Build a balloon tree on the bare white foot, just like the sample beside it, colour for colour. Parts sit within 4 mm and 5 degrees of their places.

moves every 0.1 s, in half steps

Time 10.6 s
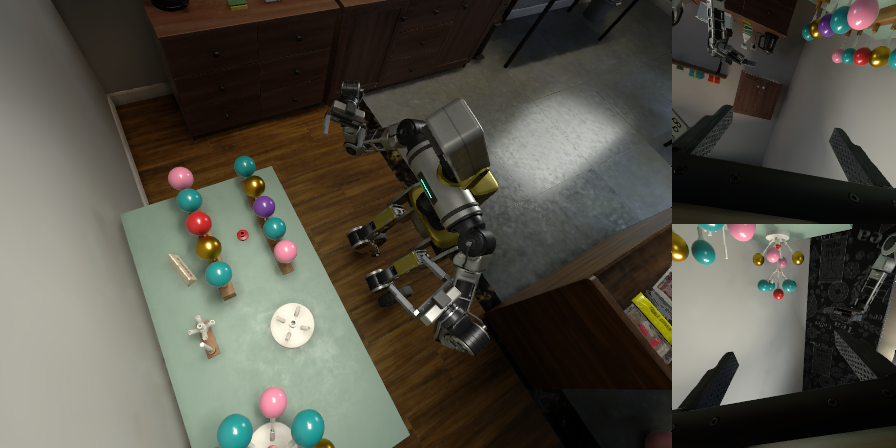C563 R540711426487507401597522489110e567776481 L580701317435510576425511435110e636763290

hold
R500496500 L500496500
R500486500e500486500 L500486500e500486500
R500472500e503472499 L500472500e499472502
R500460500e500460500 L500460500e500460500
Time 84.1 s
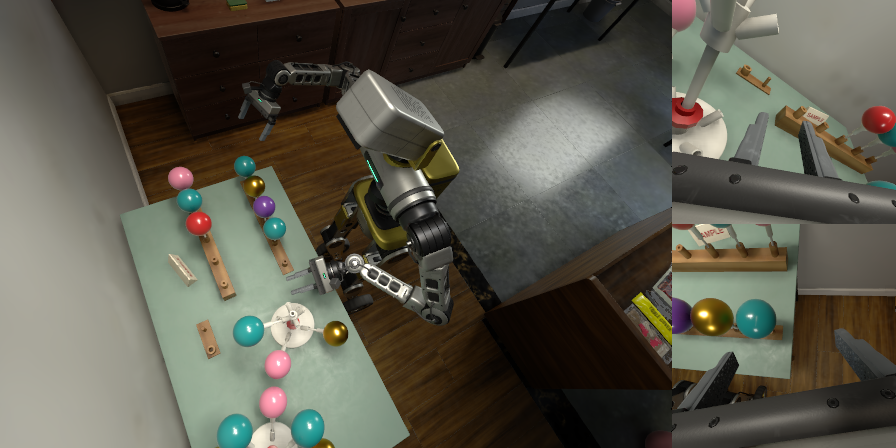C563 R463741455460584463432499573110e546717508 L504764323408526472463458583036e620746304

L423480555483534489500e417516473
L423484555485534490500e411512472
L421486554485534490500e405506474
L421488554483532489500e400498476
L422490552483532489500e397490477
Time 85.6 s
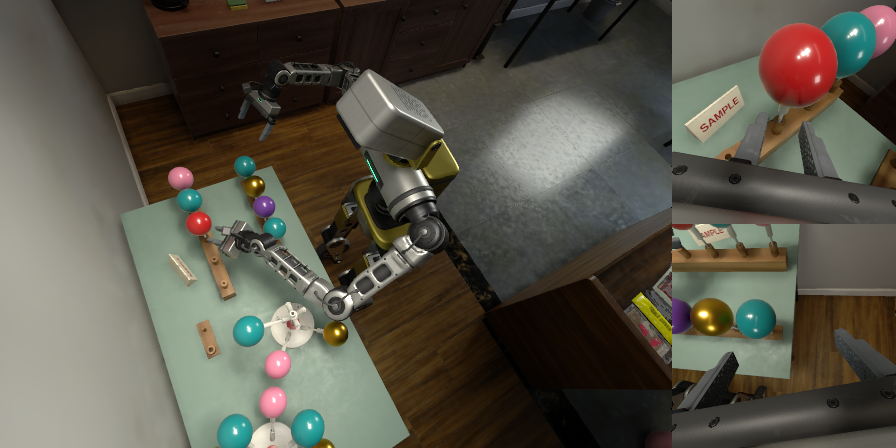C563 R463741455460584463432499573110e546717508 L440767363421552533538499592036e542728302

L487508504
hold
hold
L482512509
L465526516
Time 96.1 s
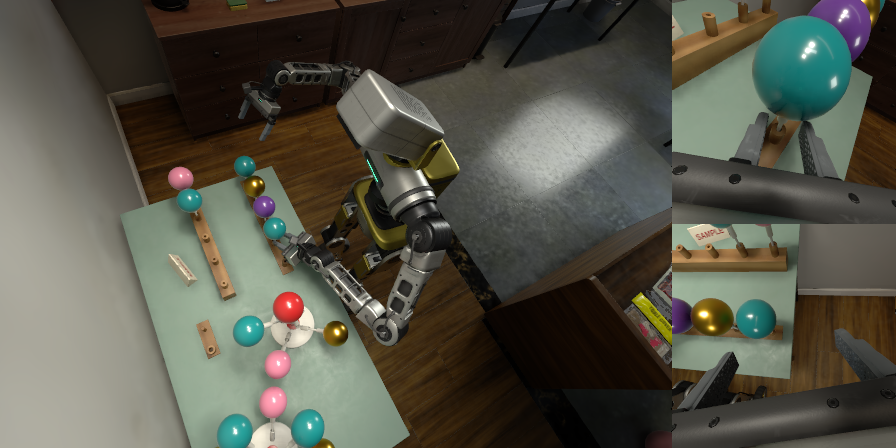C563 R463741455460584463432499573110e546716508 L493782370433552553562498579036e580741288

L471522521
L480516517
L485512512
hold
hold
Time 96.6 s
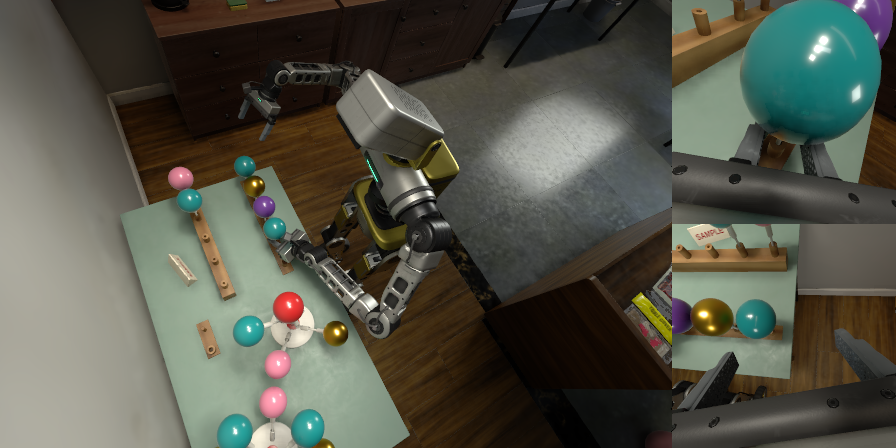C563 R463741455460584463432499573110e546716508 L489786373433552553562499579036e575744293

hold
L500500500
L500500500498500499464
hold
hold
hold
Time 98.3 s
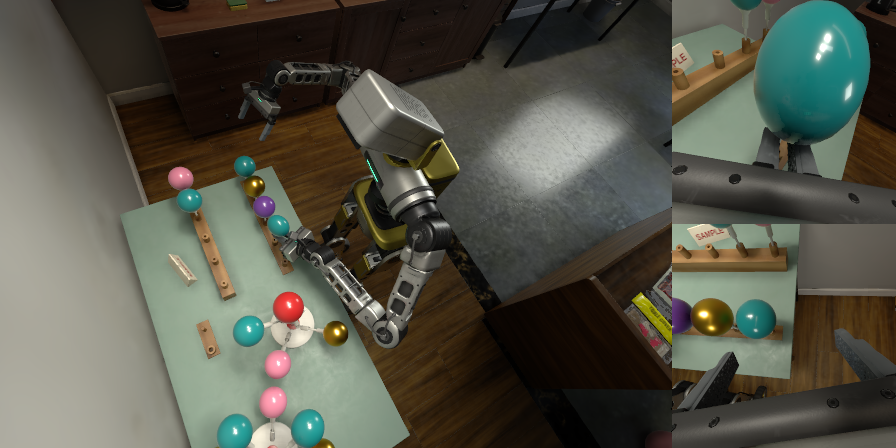C563 R463741455460584463432499573110e546716508 L492768368429545554561501579010e581738285

L539430437514500516500
L542424431516500513500
L542422431517500511500
L543420432519500507500
L543420432519500503500
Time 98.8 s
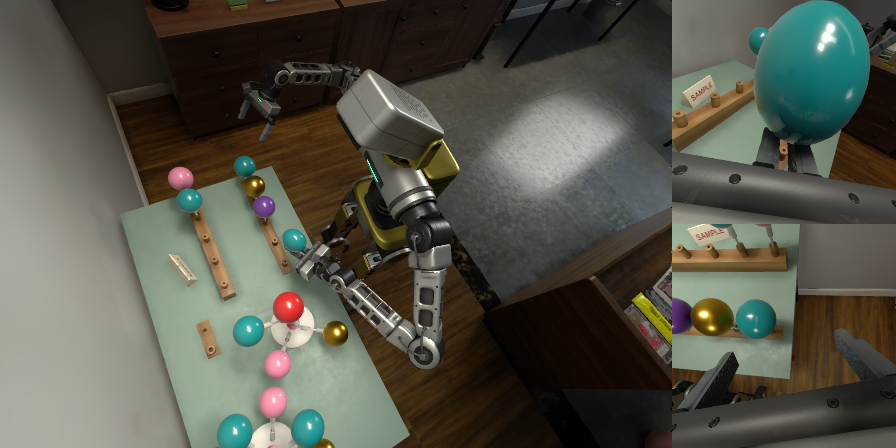C563 R463741455460584463432500573110e546716508 L504747350425529559561497579010e599719271

L543422432521500499500
L542422431522498496500
L542422431522496491500
L540420431521496490500
L538422430522494489500
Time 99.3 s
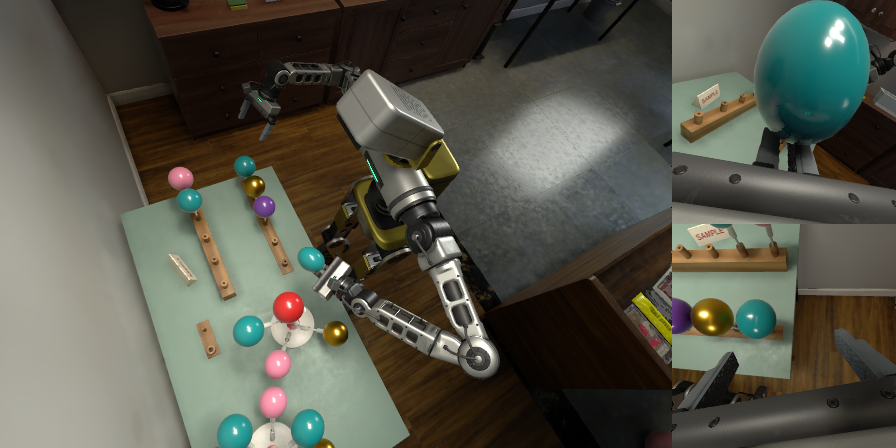C563 R463741455460584463432499573110e546716508 L515726331425521562559478578010e615685266

L537422427522490487500e560378537
L536424424522488487500
L534428421522486489500
L532432415520484488500
L526442405521480490500
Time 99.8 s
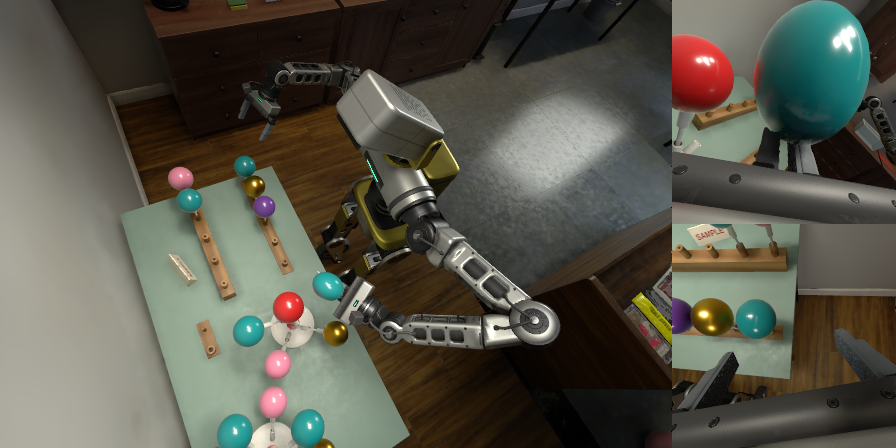C563 R463741455460584463432499573110e546716508 L525706311420519557545456577010e628655280

L521458398519478494500
L507492394520474497500
L493528395518472500500
L480560411516474504500
L473580430512478506500
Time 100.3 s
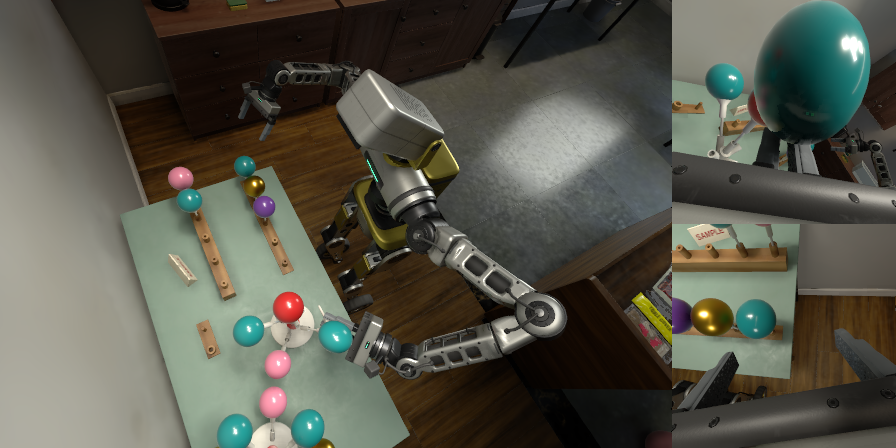C563 R463741455460584463432499573110e546716508 L526707284409511541527442577010e629656280

L470590449507486504500
L473590461
L475582474
L480570487
L484554501
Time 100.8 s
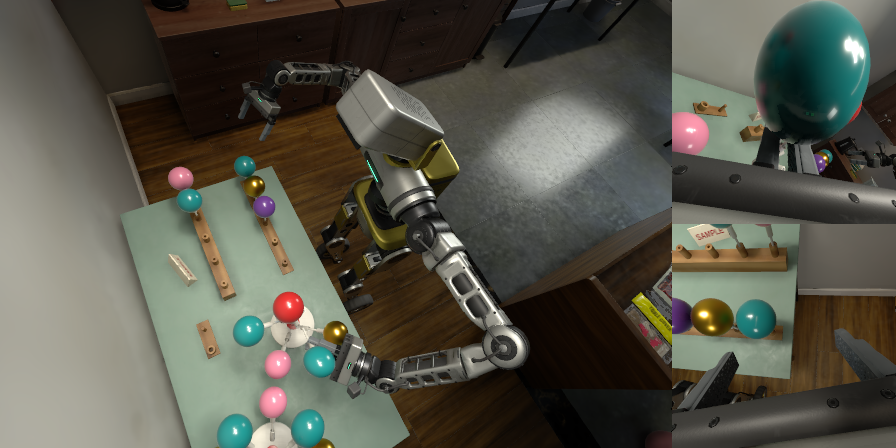C563 R463741455460584463432499573110e546716508 L519729275407508536524440576010e621675269

L486540511
L493522510
L498508504
hold
hold
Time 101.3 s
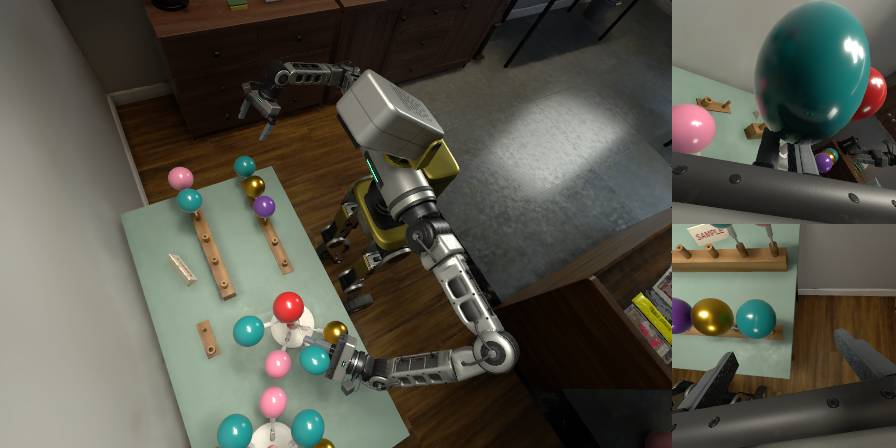C563 R463741455460584463432499573110e546716508 L517735276407509535523440576010e619679268

L498504504
L496508507
L496512512
L495514513
L495516515
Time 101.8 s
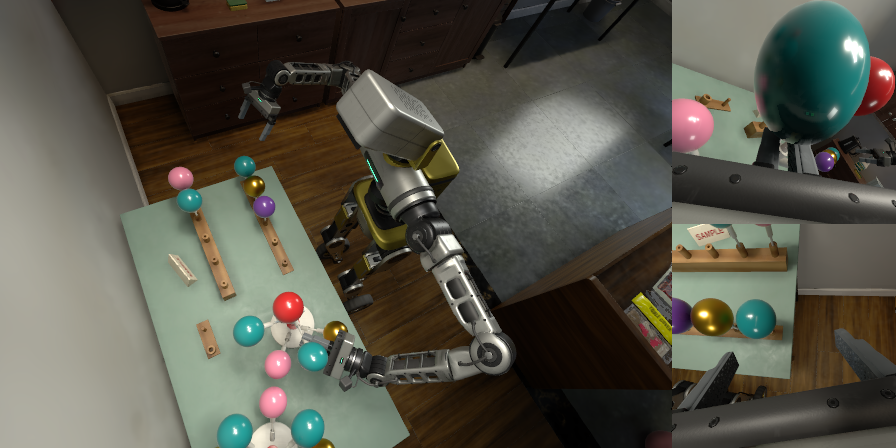C563 R463741455460584463432499573110e546716508 L516737279407509536523440576010e618681267

L494518517
L495516513499498502500
L501514507503498504500
L506510501506498505500
L509506496508496506500
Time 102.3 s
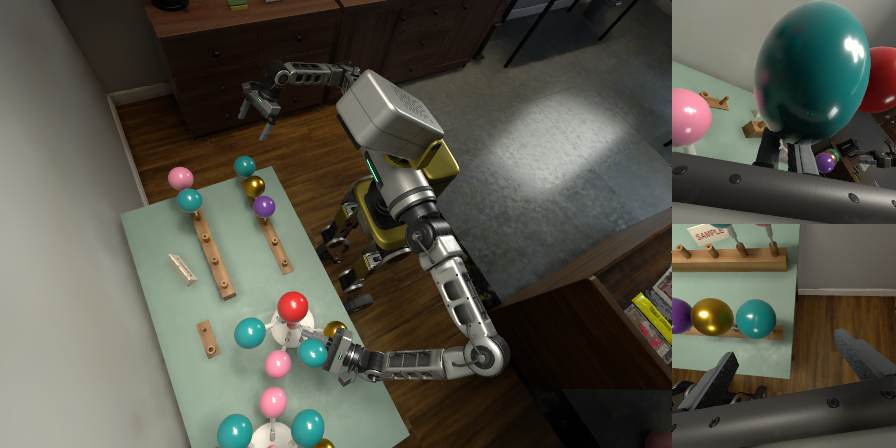C563 R463741455460584463432499573110e546716508 L516741281406505534524439575010e616685267

L507504495506496505500
L505504496504498505500
hold
hold
hold
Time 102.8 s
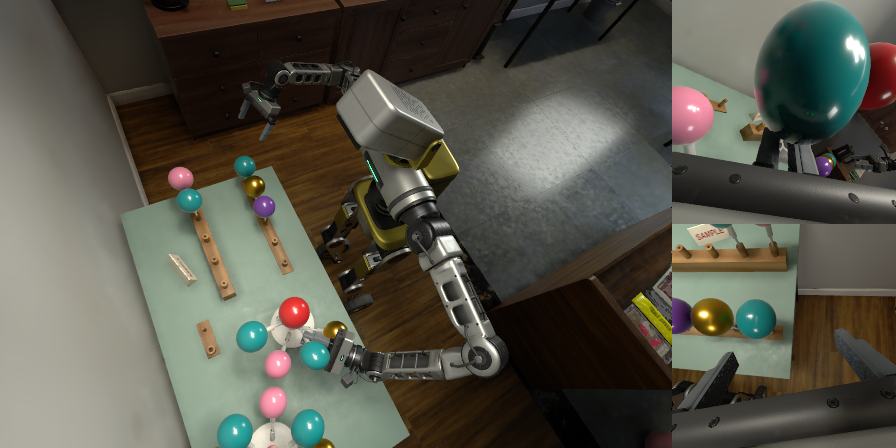C563 R463741455460584463432499573110e546716508 L517741280406501533525437574010e616686266

hold
hold
L502500501500500500526
hold
L500500500
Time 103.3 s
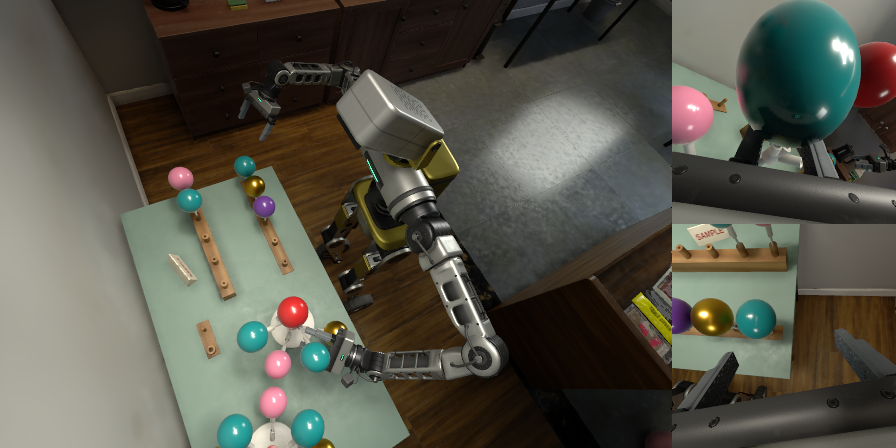C563 R463741455460584463432499573110e546716508 L517741280406501533525437574036e616686266

hold
hold
hold
R500522496494490499460 L522500491
R498546490488478501460 L544498484
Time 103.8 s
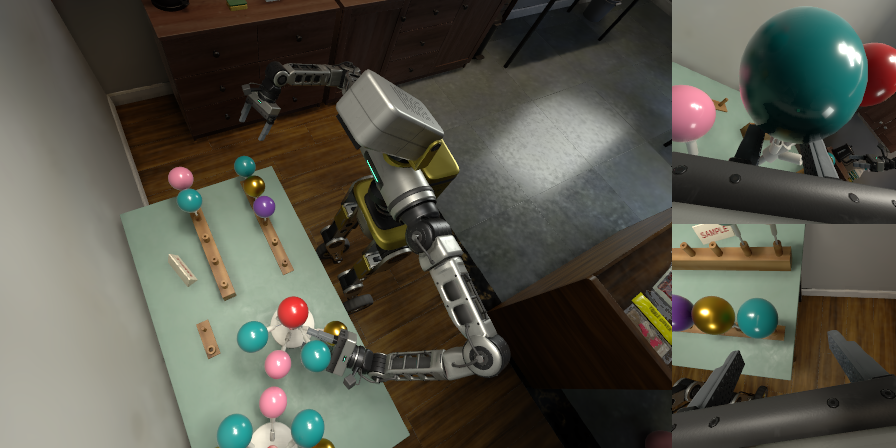C563 R463744455462583459428502569081e547717508 L520742279406502533525437574036e616685267

R498558490487472504460 L555500481493506492500
R497560489486470506466 L553502480485512486500
R496562491483468507500 L549504478479516480500
R494560490483468507500 L543502477477516479500
R494558490483468507500 L539502477474516480500
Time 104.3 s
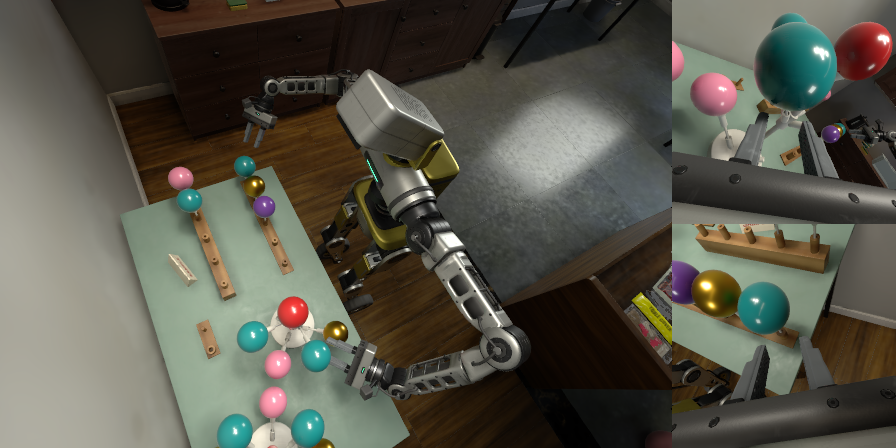C563 R462760452473573437411506546036e547723505 L533742273412521542525446580036e621673269

R491556491485468508500 L537502476474518480500
R491554491485468508500 L535502475474518480500
R492552489485468508500 L533500474473516482500e505466512
R489548486484470510500 L533500474471514483500e507468513
R489544478484470510500 L534500473471514483500
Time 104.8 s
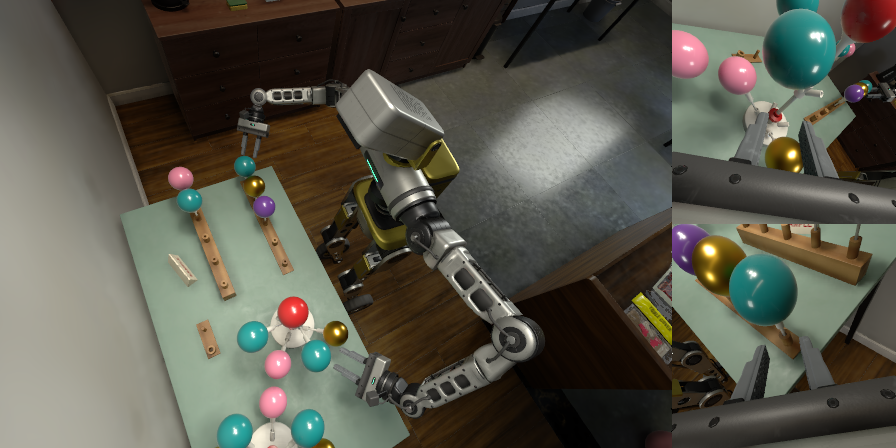C563 R459774448488561421402504517036e538730498 L543742267424547545529463588036e622664272

R493536465487470509500 L535502471471514483500
R498526456488472505500 L533502470471512483500
R499514470494482504500 L535500471471512483500
L536498469471510483500
R500500500500500500500 L540498466469508482500
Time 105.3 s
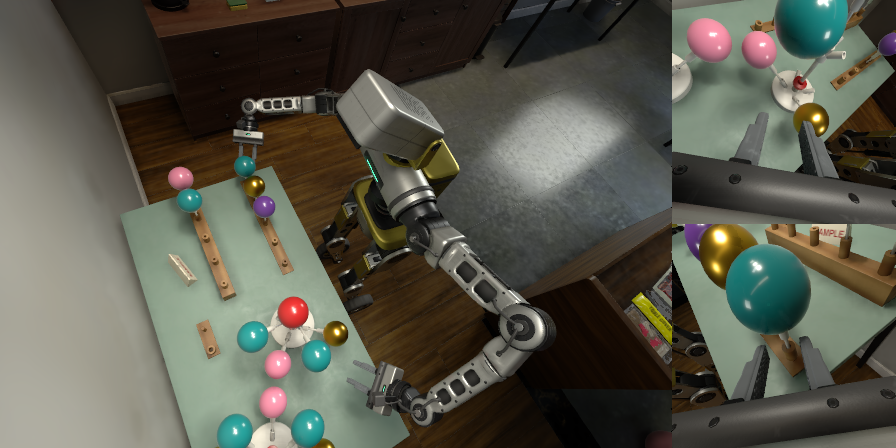C563 R459779441500554416400500500036e530735491 L552742258438570536535483592036e621654276

L542498465469506482500
R500500500 L544496466469504482500
L541494467470502485500
L528496481480500490500
hold
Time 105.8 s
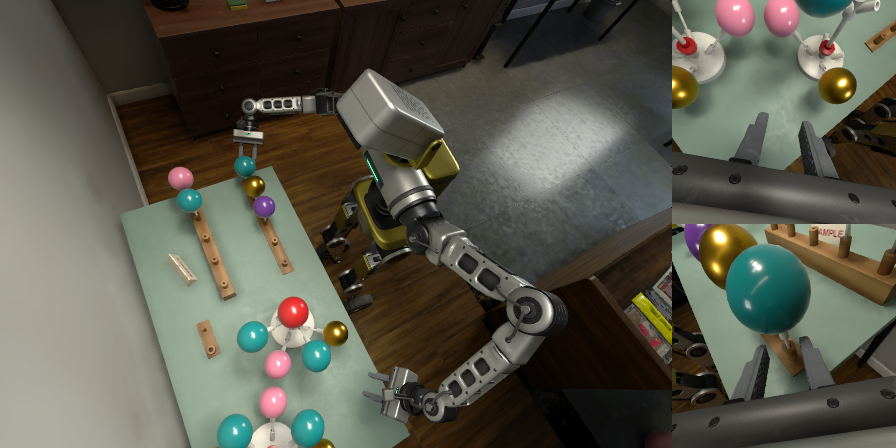C563 R459779441500554416400501501036e530735491 L562741251449584519536500593036e620644281

hold
hold
R501512480
R500524460
R500526455
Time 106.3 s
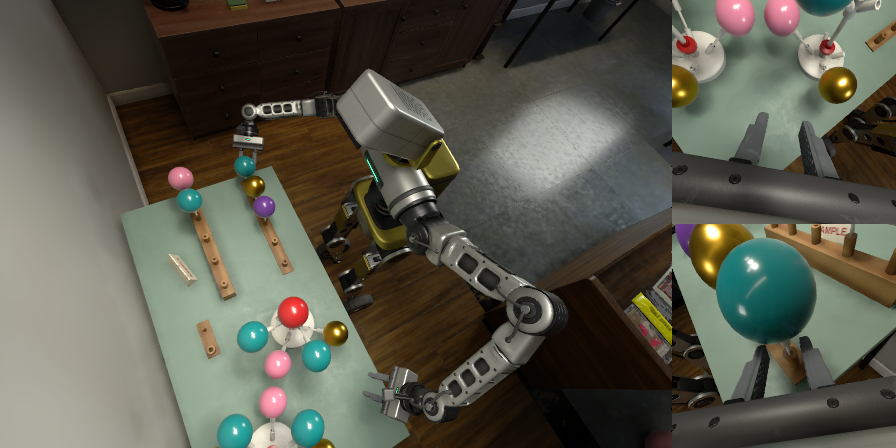C563 R459782436500554416400501501036e530737489 L562741251449584519536500593036e620644281

R499522463
R498518472 L500500500
R500512482
R500506491
hold
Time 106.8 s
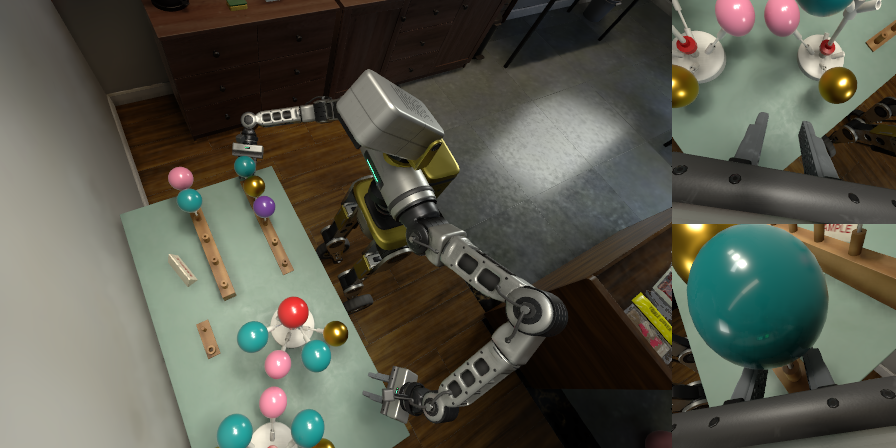C563 R459786431500554416400501501036e529740486 L562741251449584520536500593036e620644281

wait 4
R501500503
hold
hold
hold
R500500500499500502464
hold
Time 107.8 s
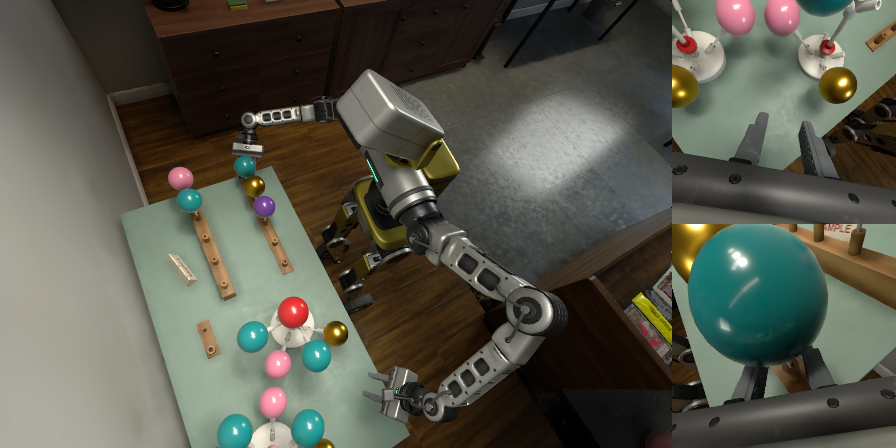C563 R459786431500554416400500501031e529740486 L562741251449584520536500593036e620644281

R501500498500500500500
hold
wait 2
R500500500
hold
hold
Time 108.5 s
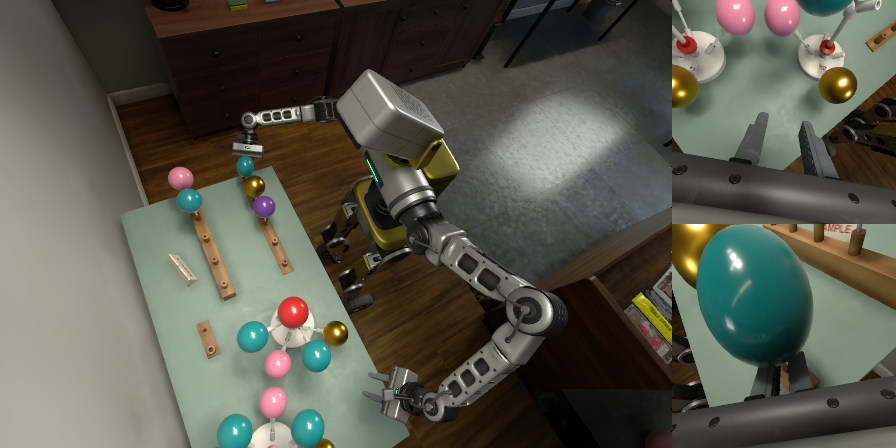C563 R459786431500554416400500501010e529740486 L562741251449584520536500593036e620644281

R500484500
R500466500
R500454500
R499452497
R496448487500500504500
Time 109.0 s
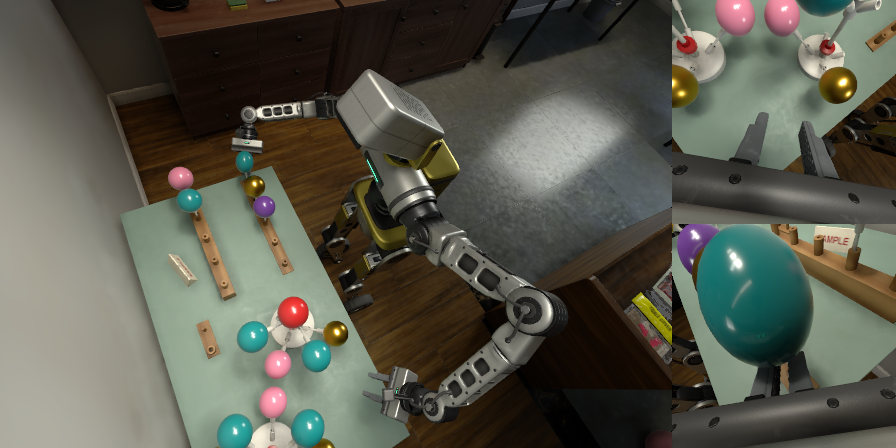C563 R459777431499554416400500501010e530737489 L562741251449584520536500593036e620644281

R492442476502500510500e498484517
R491436464503498513500
R490428454504498513500
R487420446504498513500
R488414440502498514500
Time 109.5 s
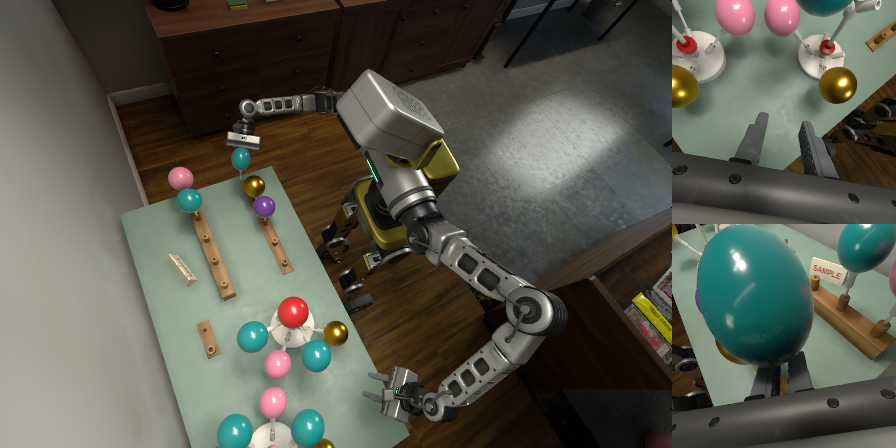C563 R456759421494557418401489499010e527734491 L562741251449584520536500593036e620644281

R490412436502498514500
R492412436503498513500
R495412435501498512500
R498412434501496512500
R499412432499496511500
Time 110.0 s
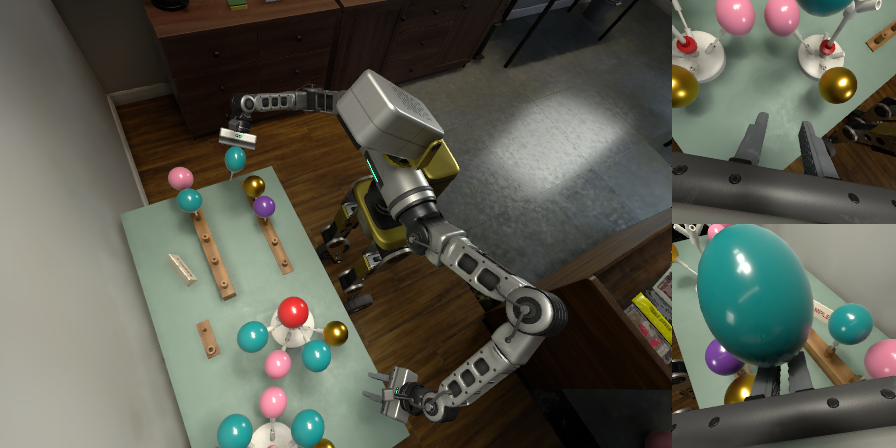C563 R455735403489558419403478497010e515730488 L562741251449584519536500593036e620644281

R501414431500496509500
R506416431498498508500
R509416430498498508500
R512416428496496507500
R515418427496496507500
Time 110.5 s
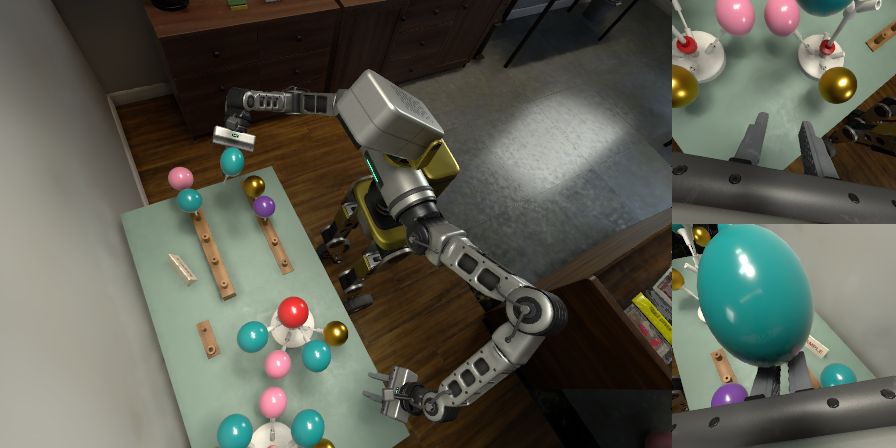C563 R456712384487556418405470494010e499725475 L562741251449584519536500593036e620644281

R520420425495496506500
R526422423495496504500
R531426422495496504500
R534432421494498504500
R541438420492498503500
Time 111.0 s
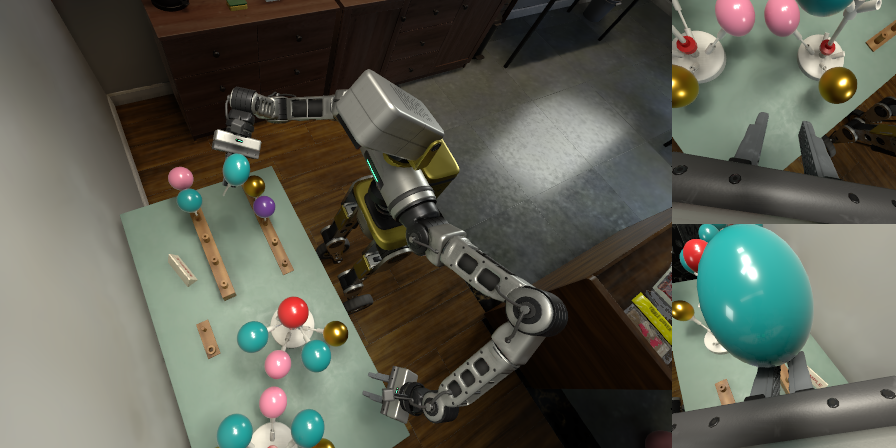C563 R463692364487552415406466493010e486717457 L562741251449584519536500593036e620644281

R548444419492496503500
R558456417491496504500
R565466416491496504500
R570480419491498504500e499498428
R576496422492498503500e506508431
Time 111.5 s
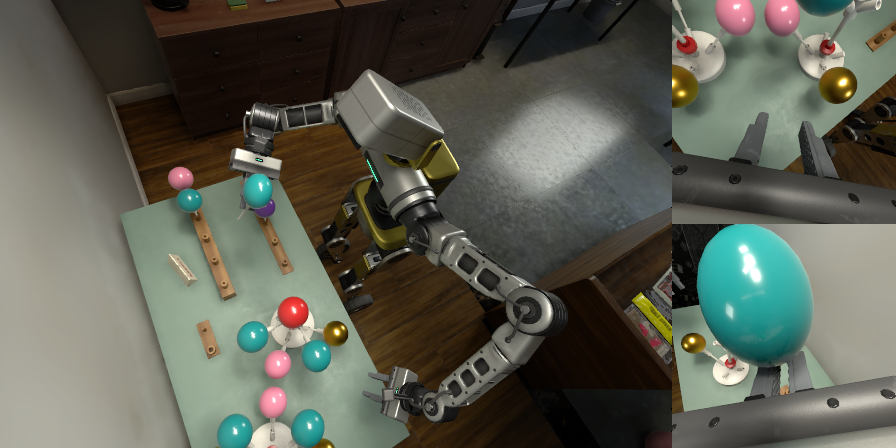C563 R479682341488545412408462493010e482712437 L562741251449584519536500593036e620644281

R580512426491496504500e514516438
R581524434491496504500e519524445
R580538440491498504500
R578550443490498506500
R576558449490498506500
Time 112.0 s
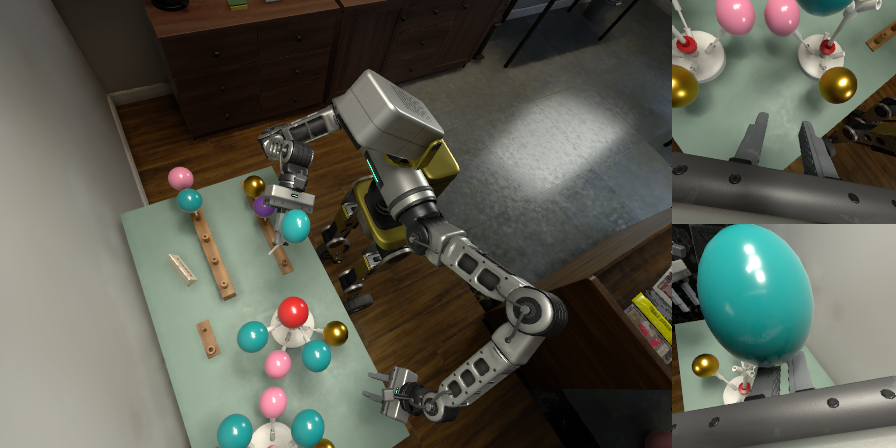C563 R501689324488537408410457494010e487719423 L562741251449584520536500593036e620644281

R573564454492498507500
R569570457493498510500
R567576460493498510500
R563580465493498510500
R558582466493498510500
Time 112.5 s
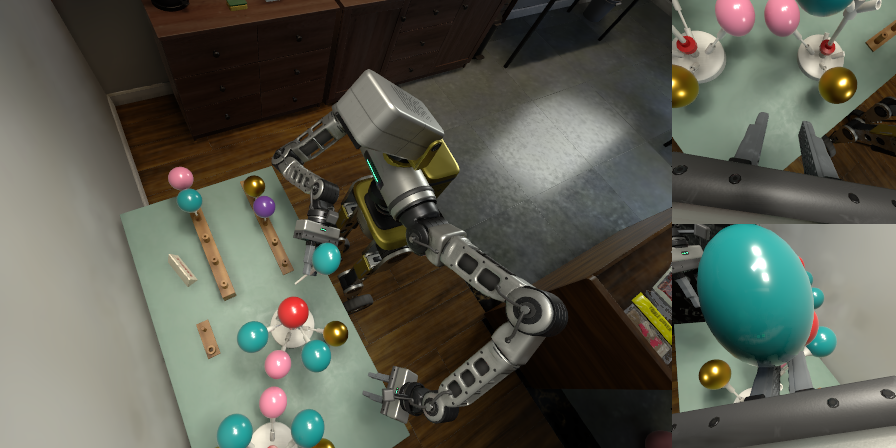C563 R519708312487529405414450496010e499733418 L562741251449584520536500593036e620644281

R551582470495498511500
R545580474495498511500
R536572478495498511500
R525562481495498509500
R510550485497500505500
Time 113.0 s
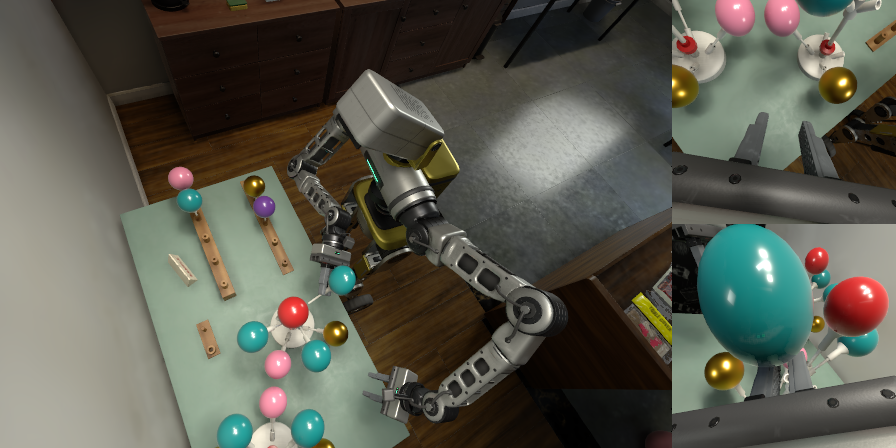C563 R530728305486523404419442498010e511744419 L562741251449584520536500593036e620644281

R497538487498500504500
R493522492
hold
hold
hold
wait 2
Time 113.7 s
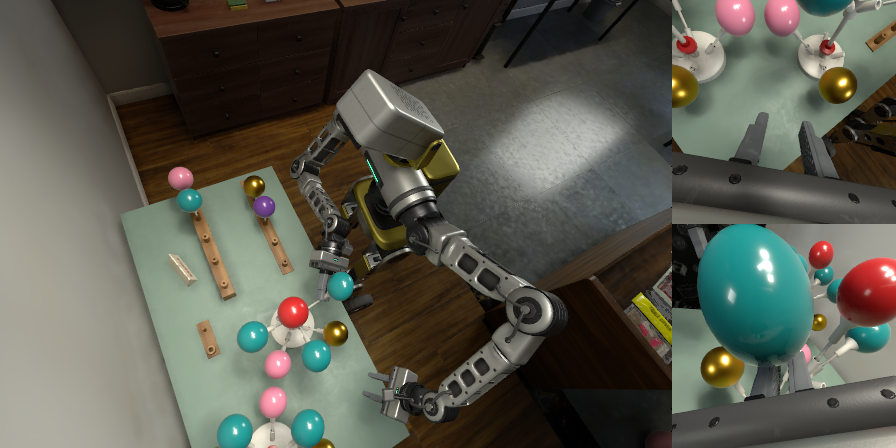C563 R530734303486522403420440498010e513746420 L562741251449584520536500593036e620644281

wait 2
R497502496499500502500
R496504495
R491510495
R488514494
R486518493
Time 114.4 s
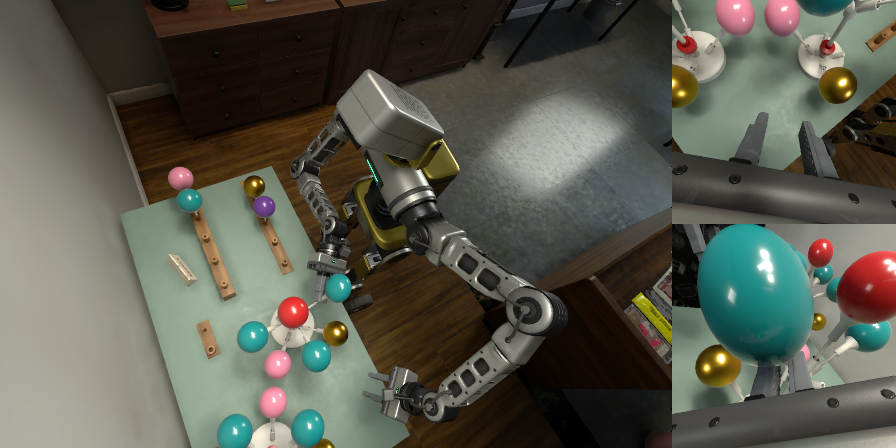C563 R528735302486521403420440498010e513746420 L562741251449584520536500593036e620644281

R486520493
R491518495498500504500
R497516496499502506500
R505512498500502509500
R510506498498504513500
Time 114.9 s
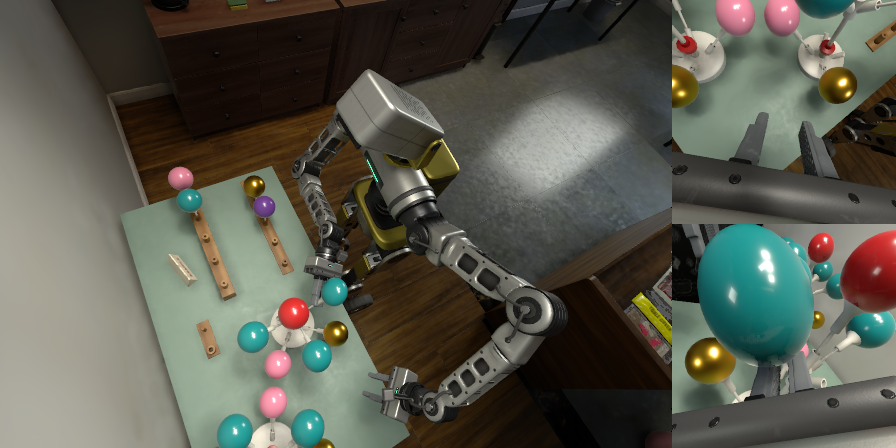C563 R526740301484520403423436499010e515747421 L562741251449584520536500593036e620644281

R509506500498504513500
R507504499500502509500
R504504500
hold
R502500501500500500500
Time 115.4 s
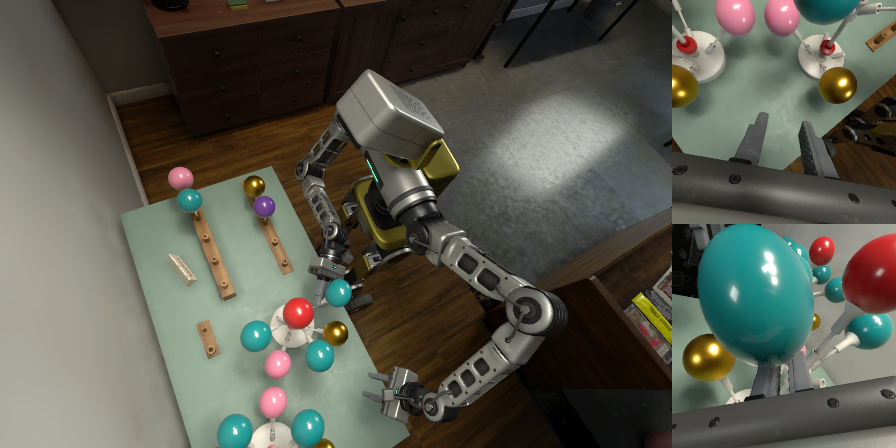C563 R528741301481518403427431501010e517748421 L562741251449584520536500593036e620644281

R500500500
R500500500500500500526
hold
hold
hold
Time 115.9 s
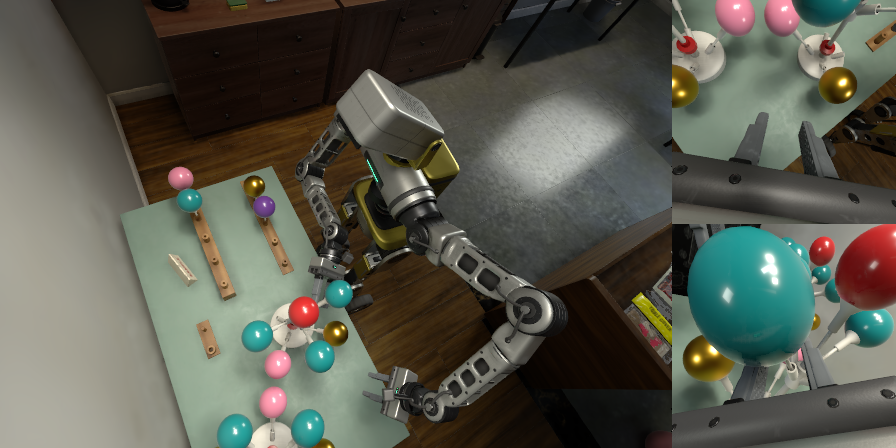C563 R528741301481518403427431501036e517748421 L562741251449584520536500593036e620644281

hold
hold
hold
hold
R500502500
hold
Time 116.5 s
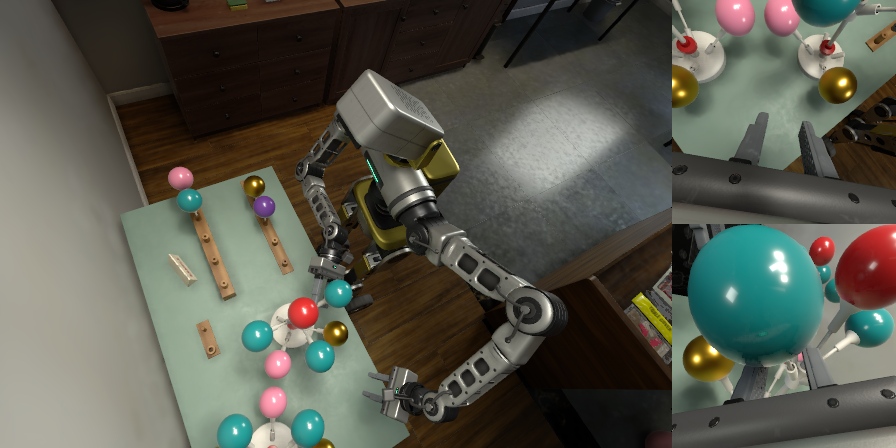C563 R528741301481518403427431501036e517749421 L562741251449584520536500593036e620644281

hold
hold
R504496522
R508490547
R502486562493502501500
